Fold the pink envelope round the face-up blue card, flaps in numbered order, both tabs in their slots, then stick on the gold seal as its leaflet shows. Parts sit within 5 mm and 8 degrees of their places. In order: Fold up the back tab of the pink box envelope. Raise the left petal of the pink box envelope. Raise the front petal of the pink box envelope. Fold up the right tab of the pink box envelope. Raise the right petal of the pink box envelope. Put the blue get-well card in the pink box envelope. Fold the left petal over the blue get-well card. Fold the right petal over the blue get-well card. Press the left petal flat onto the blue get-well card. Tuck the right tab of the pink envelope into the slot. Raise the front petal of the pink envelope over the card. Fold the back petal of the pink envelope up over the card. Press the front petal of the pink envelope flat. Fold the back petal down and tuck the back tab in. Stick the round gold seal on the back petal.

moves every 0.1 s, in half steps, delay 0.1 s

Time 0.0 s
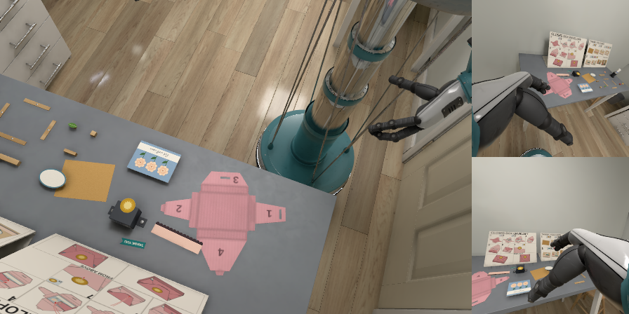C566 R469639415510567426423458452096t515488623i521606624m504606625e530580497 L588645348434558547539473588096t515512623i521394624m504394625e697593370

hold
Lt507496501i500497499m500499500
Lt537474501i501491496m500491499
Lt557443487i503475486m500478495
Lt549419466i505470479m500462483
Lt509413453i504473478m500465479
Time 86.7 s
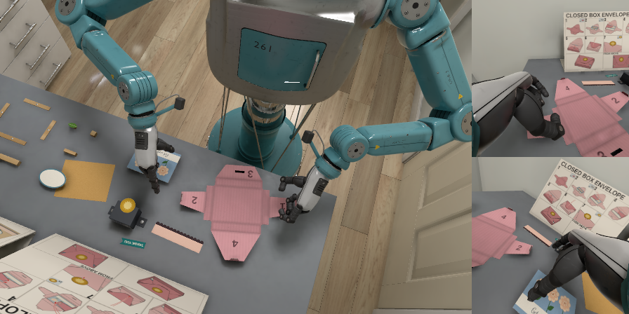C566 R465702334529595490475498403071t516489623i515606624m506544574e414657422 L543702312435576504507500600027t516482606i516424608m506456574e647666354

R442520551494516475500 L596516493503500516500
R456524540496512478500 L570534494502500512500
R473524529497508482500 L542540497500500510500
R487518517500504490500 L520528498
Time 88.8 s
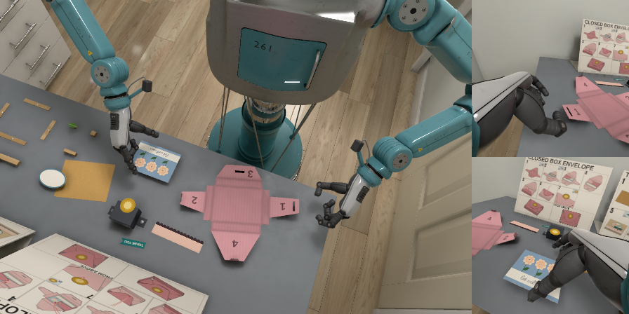C566 R453707346548586481462500407071t516488623i515606623m506544574e408628432 L565707311426567505507500600027t528478609i516415612m506457581e663655367

Lt518438468i508460483m499401506
Lt491449470i508483489m501435482
Lt488472482i505493493
Lt489490496i501504504m501498498
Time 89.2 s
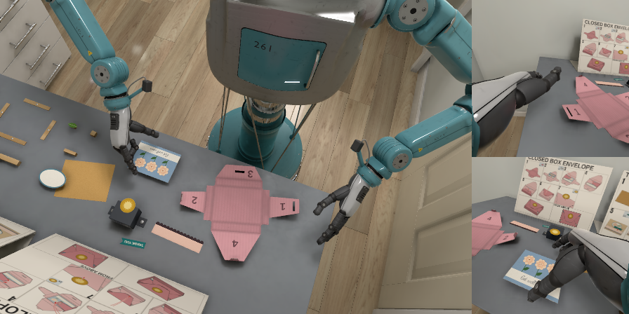C566 R453707346548586481462500407071t516488623i515606623m506544574e408628432 L564707311426567505507500600035t570409580i524360601m504356612e663655367

Lt495508507i493527520m500525513
Lt490524513i491561528m500577511
Lt480538510i493580518m501596473
Lt469545498i499566503m502568452
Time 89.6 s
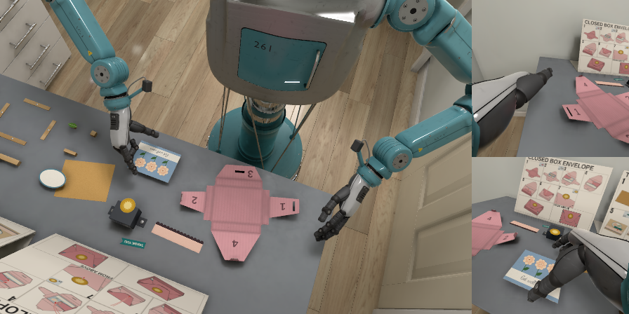C566 R453707346548586481462500407071t516488623i515606623m506544574e408628432 L565707311426567505507500600005t555408584i519388621m504388624e663655367

Lt474534494i501534496m502526458
Lt484520494i501510498
Lt492505496i500501500
Lt496502498
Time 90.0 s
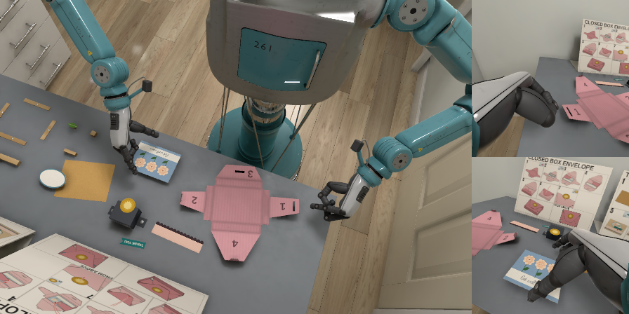C566 R453707346548586481462500407071t516488623i515606623m506544574e408628432 L565707311426567505507500600000t526454582i517450625m506456576e663655367

Lt498502499
hold
hold
hold
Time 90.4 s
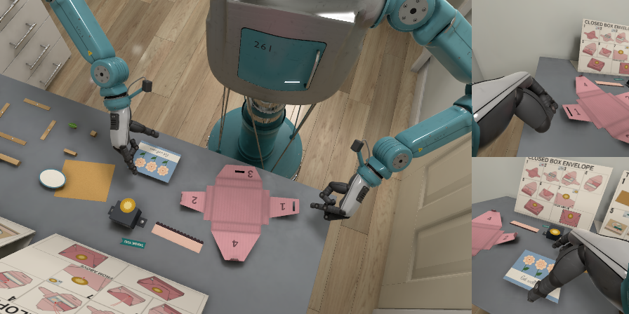C566 R453707346548586481462500407071t516488623i515606623m506544574e408628432 L565707311426567505507500600000t521456580i517453624m506457575e663655367

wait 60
R506510499
R511524496498498500500
R515538495
R515544495498498500500
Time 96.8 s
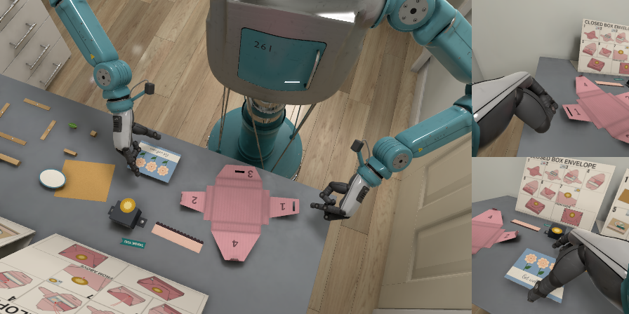C566 R454711346548586481463500407071t516488623i515606623m506544574e408633433 L565707311426567505507500600000t521456580i517453624m506457575e663655367

R511540496498498500500
R506532497
R502518500500498500500
R500506500
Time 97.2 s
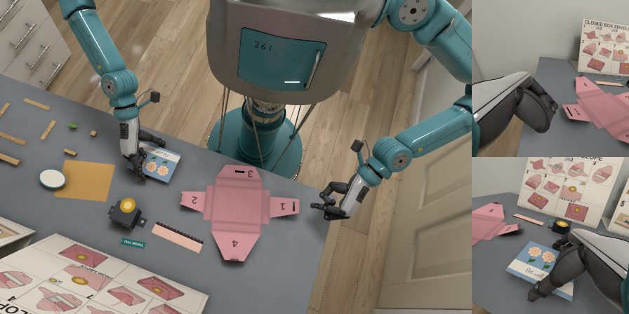C566 R456718345548586481464499407071t516488623i515606623m506544574e411645435 L564707311426567505507500600000t521456580i517453624m506457575e663655367

hold
Rt500507501i500491502
Rt500509501i500489502
Ri500491501
Rt499506500i500494500
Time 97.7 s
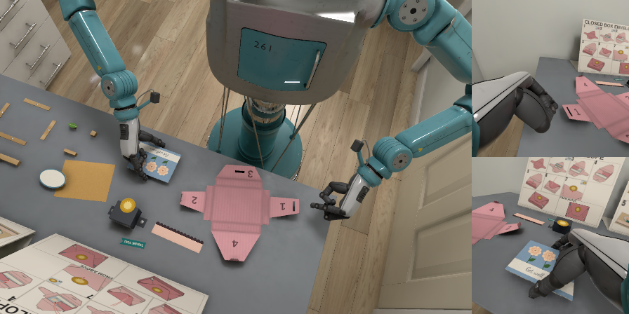C566 R456719345548586481465499406062t516494624i515598625m506544574e411646435 L565707311426567505507500600000t521456580i517453624m506457575e663655367

Rt500505501i500496501
Rt500510502i500491502m500500497
Rt500515502i500486502
Rt500514502m500500497
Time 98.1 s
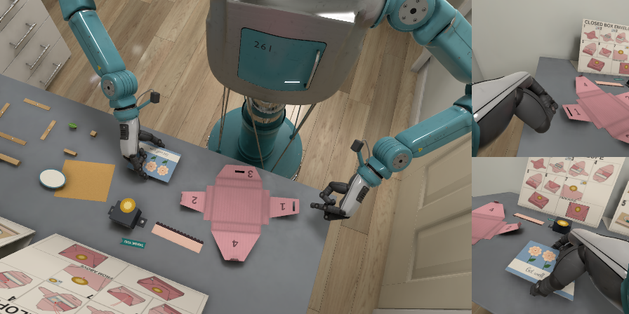C566 R456718345548586481465499406059t515496624i515596625m506544574e411646435 L565707311426567505507500600000t521456580i517453624m506457575e663655367

Rt500515501i501486501m500500497
Rm500500497
Rm500500497
hold
Rm500500497
hold
R500492500m500500497
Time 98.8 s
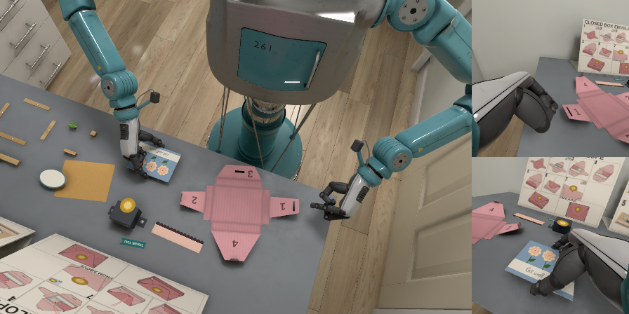C566 R456718345548586481465499406057t515497624i515595625m506544567e411646435 L565707311426567505507500600000t521456580i517453624m506457575e663655367

R500474500
R505458495500498500500t501514502m500501498
R516448485500496500500
R535448467500492500500
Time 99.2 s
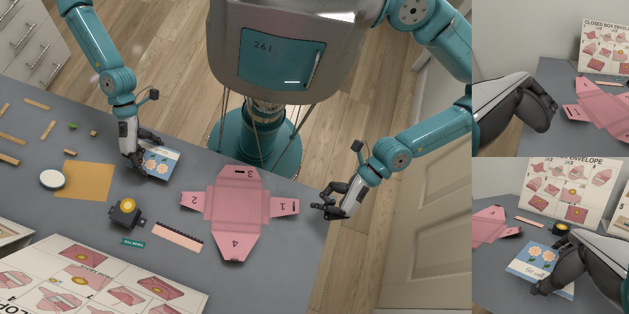C566 R457714345548586481465499406058t515497624i515595625m506544564e410642434 L564707311426567505507500600000t521456580i517453624m506457575e663655367

R562452446500490500500
R586462434500486500500
R598474432500486500500
R602486435500486500500
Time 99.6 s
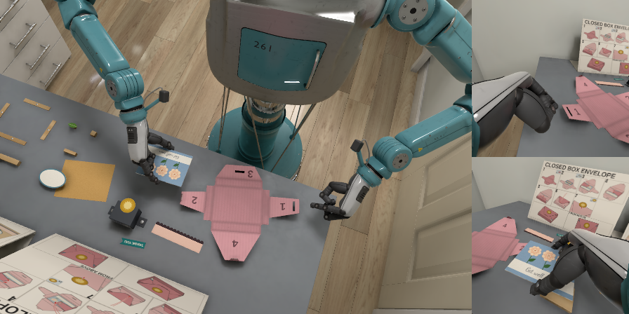C566 R468704335549586485472499404058t516497625i515595625m506545563e413652427 L564707311426567505507500600000t521456580i517453624m506457575e663655367

R605494439500486500500
R608502444498486500500
R609510450498488500500
R606524459500488500500
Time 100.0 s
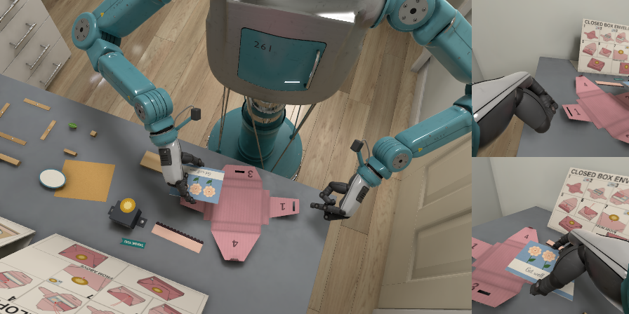C566 R490703323550586490482499402058t516497625i515595625m506545563e425672409 L564707311426567505507500600000t521456580i517453624m506457575e663655367

R600538466500488500500e569540441
R579548478498488498500
R549552487498492498500
R522544496500496500500
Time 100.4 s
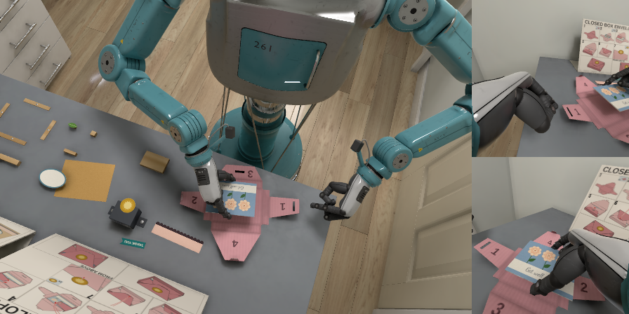C566 R511710315551586494491499400058t516497625i515595625m506545563e439681396 L565707311426567505507500600000t521456580i517453624m506457575e663655367

R506522499500498500500
hold
hold
hold
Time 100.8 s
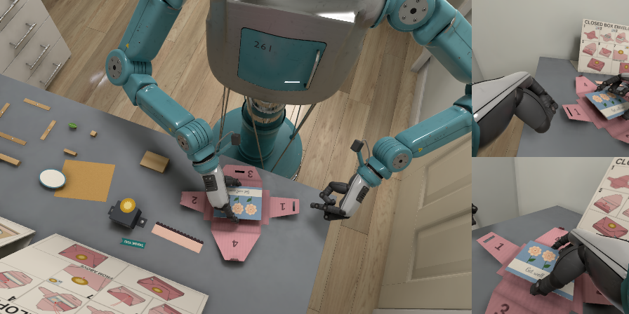C566 R514715315551586496493499400058t516497625i515595625m506545563e442683396 L564707311426567505507500600000t521456580i517453624m506457575e663655367

hold
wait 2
R500508500499500492500
R500518500499502484500
R498520500499502482500
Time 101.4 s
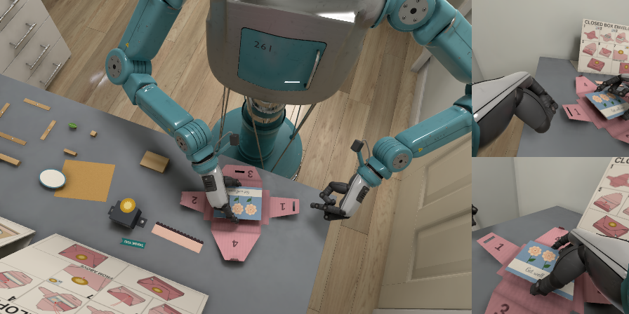C566 R514716315554584495493499400058t516497625i515595625m506545563e442683397 L565707311426567505507500600000t521456580i517453624m506457575e663655367

R498514500499500482500t501511501i500490501
Rt500504501i500497501
R498502500499500496500t500499500i500501500
Rt499499500i500501500
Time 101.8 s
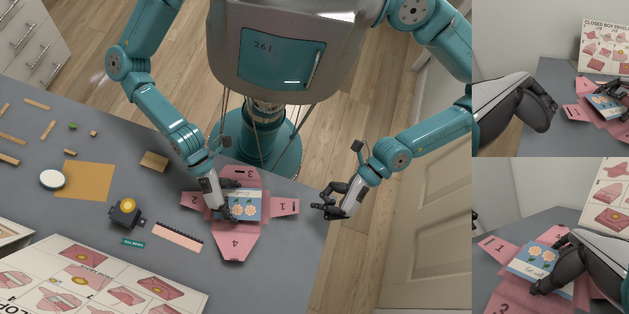C566 R514718315562578495493499400059t516496625i515597625m506545563e441684400 L564707311426567505507500600000t521456580i517453624m506457575e663655367

Rt499498500i500501500
Rt499498500i500502500
Rt499495499i500506499m500500502
Rt499493498i500507498m500499505
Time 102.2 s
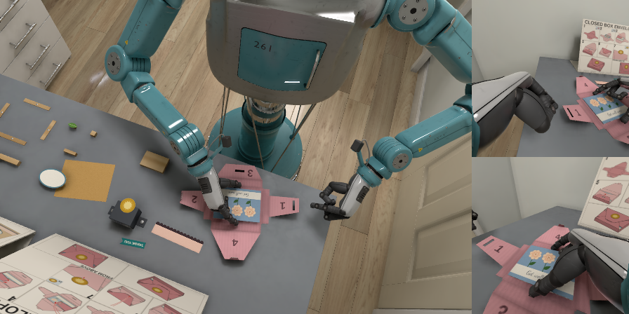C566 R514718315563578494492499400064t516493625i515599625m506545563e441684400 L565707311426567505507500600000t521456580i517453624m506457575e663655367

Ri500505499m500498507
Rt500497499m500499507
Rm500500505
Rm500501503
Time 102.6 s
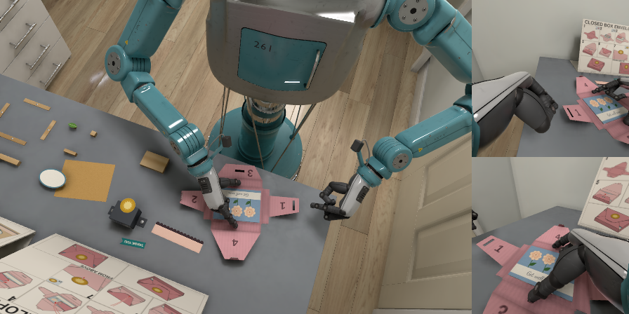C566 R514719315562578494492499400072t515487623i515606624m506543571e441684400 L565707311426567505507500600000t521456580i517453624m506457575e663655367

Rm500500502
hold
Rm500500501
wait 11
R502498500
R502484500
R500466500
